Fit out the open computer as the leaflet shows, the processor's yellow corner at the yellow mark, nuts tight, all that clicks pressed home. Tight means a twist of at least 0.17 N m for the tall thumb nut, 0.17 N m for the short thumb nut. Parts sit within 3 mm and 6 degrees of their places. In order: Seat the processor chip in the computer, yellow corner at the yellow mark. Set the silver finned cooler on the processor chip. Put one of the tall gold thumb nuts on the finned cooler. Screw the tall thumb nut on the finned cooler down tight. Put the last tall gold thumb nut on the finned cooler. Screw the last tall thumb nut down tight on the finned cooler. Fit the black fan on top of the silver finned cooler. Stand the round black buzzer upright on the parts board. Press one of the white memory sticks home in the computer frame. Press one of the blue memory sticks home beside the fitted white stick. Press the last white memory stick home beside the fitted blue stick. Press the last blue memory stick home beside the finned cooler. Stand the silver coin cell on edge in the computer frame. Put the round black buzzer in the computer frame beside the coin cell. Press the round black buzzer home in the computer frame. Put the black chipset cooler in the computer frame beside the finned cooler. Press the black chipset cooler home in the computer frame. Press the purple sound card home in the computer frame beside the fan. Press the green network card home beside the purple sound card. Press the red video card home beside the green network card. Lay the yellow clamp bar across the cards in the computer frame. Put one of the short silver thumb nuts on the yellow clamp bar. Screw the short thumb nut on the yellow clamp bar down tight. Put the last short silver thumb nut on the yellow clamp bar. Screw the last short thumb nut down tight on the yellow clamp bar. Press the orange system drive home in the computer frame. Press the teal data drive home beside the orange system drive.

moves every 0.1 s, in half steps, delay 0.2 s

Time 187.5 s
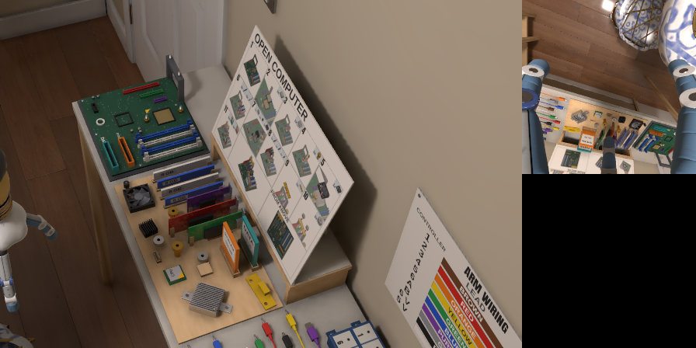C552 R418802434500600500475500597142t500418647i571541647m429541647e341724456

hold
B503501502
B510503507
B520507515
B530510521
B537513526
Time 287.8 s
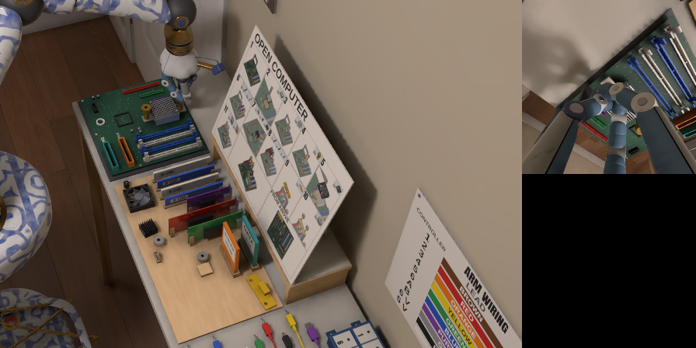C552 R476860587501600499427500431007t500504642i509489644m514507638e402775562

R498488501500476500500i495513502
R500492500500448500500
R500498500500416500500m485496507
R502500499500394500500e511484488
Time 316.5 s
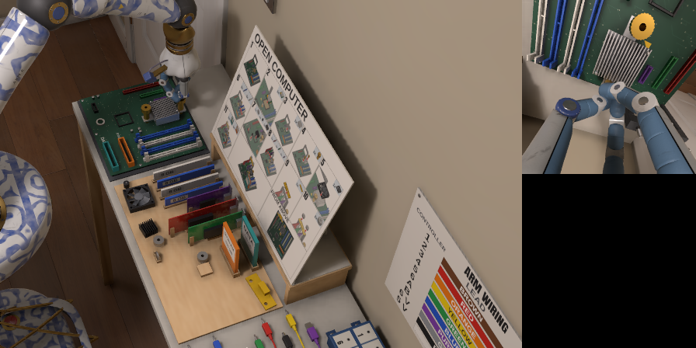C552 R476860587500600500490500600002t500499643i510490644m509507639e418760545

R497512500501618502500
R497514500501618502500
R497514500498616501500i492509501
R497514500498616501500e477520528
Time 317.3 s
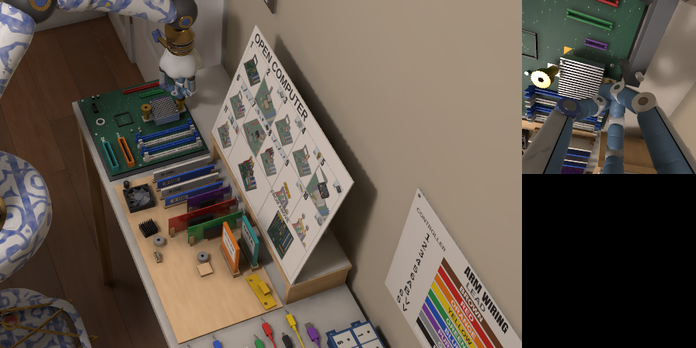C552 R476860587500600500600500497002t500499643i510490644m509507639e410765554

R498514504497618500500
R498514504498618501500i493509501
R500514503500618500500t500496502e483528523
R500514503499618498500e481530524
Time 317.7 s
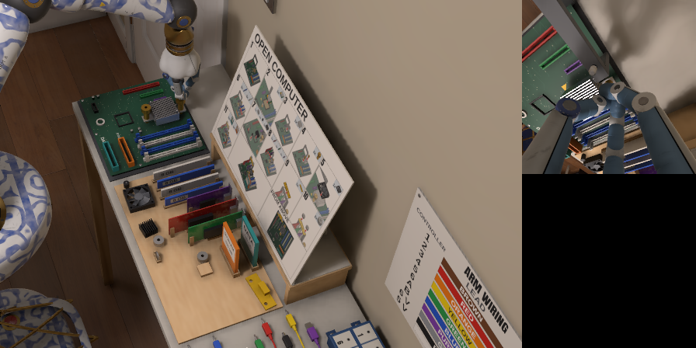C552 R476860587500600500564500423002t500499643i510490644m509507639e407768557

R500516503499618498500e483532523
R501516504500616500500i494509501e486530520
R503516503498618501500e490534519
R503516503498618501500t500495502
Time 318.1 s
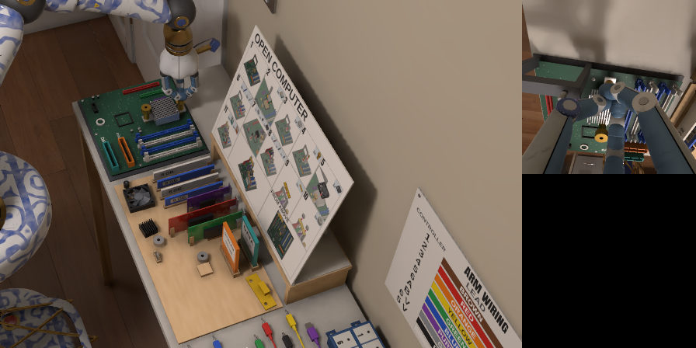C552 R476860587501600500485500401002t500499643i510490644m509507639e403773561

R503516500498610501500
R503514500498590501500
R503514500498564501500
R502514499498534501500
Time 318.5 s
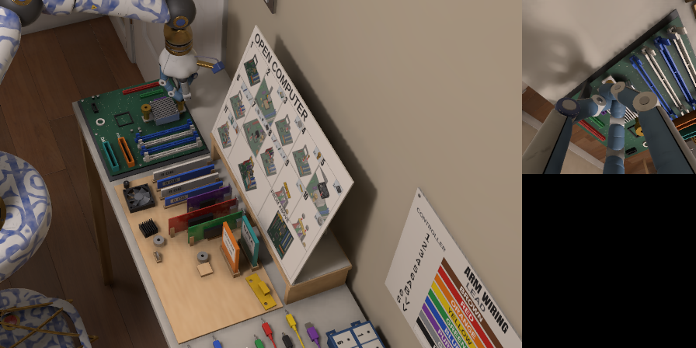C552 R476860588500600499421500439002t500499642i510490643m509507639e401777563

hold
hold
R502500496t500494503i497505502m494505505
R502490496498498501500t500491503i499506502m492506505
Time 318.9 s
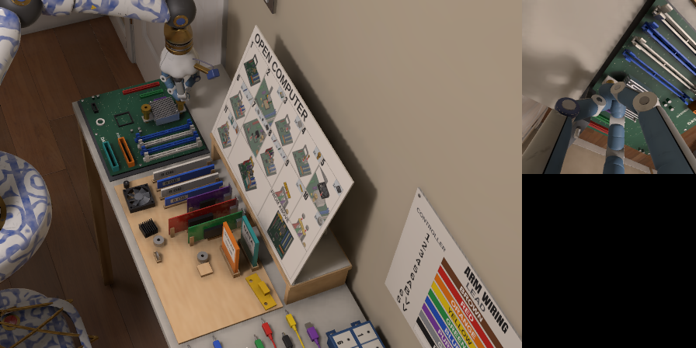C552 R476860588501600499413500450002t500499642i510490643m509507639e401777564

R503488497500480500500t500483504i506510503m484510506
R500492500500456500500t500476504i513514503m479511505e500494497
R500498500500428500500t500478503i514514502m480507503e505492496
R500500500500406500500t500489501i508512501m486502502
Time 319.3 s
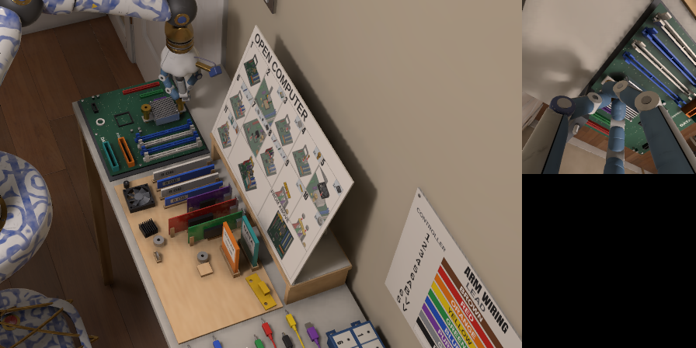C552 R476858587500600499422500437016t500485646i515497647m496516644e401776563

R500498500501396502500t500497500i502509500m492497501
R500498500500394500500t500501500i498506500m496495501
R500500500500396500500t500502500i498503499m498496500e509484489
R497500503500394500500t500502500i498501499m499497500
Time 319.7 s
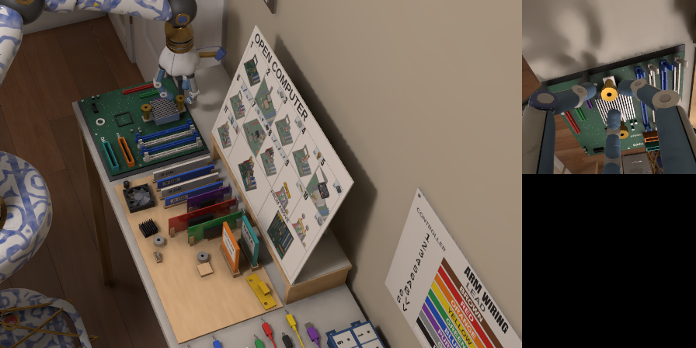C552 R477858587500600499483499401033t500475646i522510648m482516646e403772560

R495502504500394500500t500500501m500498500
R497502503500394500500i499500500m500498500
R498500501498394501500i499500500
R500498500500396500500e514486485
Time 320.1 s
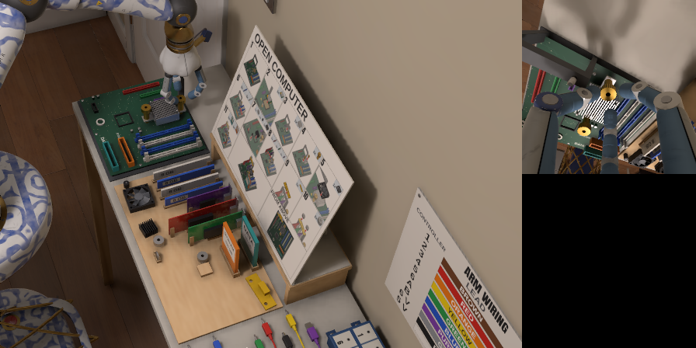C552 R476858588501600499558499418030t500478646i521511647m481513647e405768557

R499500498500394500500i499500500
R499500498500398500500
R500500500500416500500t500501500i499500500m501499500
R500500500500440500500
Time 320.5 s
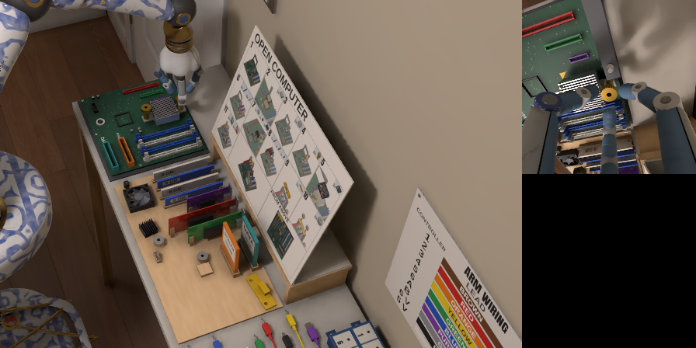C552 R476858587501600499598499481029t500478647i520511647m481512646e408764554

R500510500498468501500
R500518500m500499500
R500520500
R500514500t500503500i497499500m502498500
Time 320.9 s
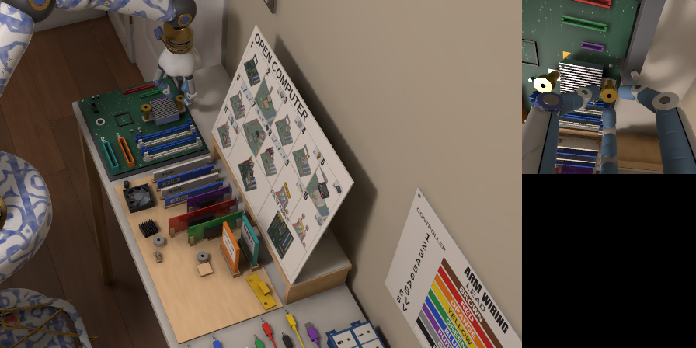C552 R476860587500600499600500510028t500479647i519511647m482511646e410764553

R500506500t500505500i495498500m504498500
Rt500505500m504498500
Rt500505500i495497500m504498500
Rt500501499i499499499m501499499
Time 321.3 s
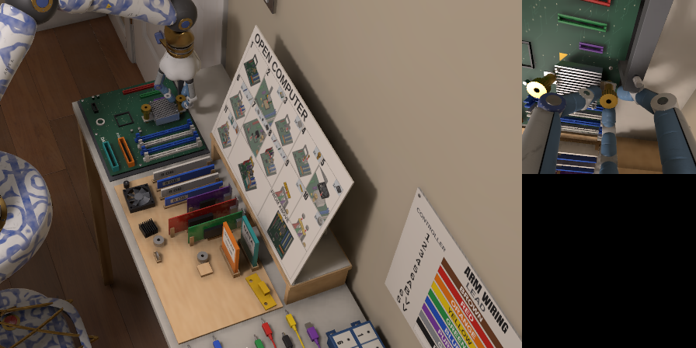C552 R476862587500600499600500509021t500482647i516509647m484509647e411765553

Rt500514493i483490490m517490490
Rt500525485i470483477m530482477
Rt500532478i464479467m537479467
Rt500532478i463479466m537478466
hold
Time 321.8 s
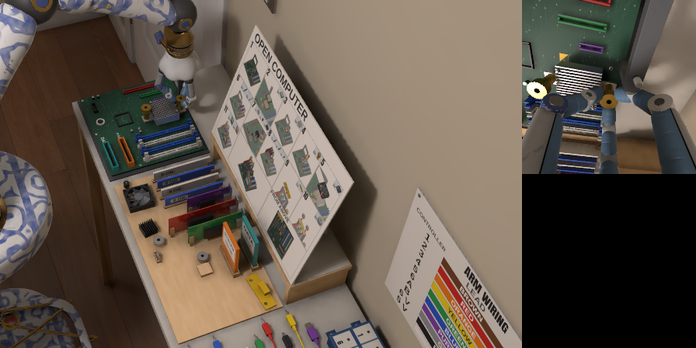C552 R476863587500600499600500509015t500485645i513508645m486508645e411765553

Rt500531478m537478466
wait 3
R502498499502516499500e494504508
R502498499502534499500
R502498499500540500500
R502498499500538500500
R502498499500524500500
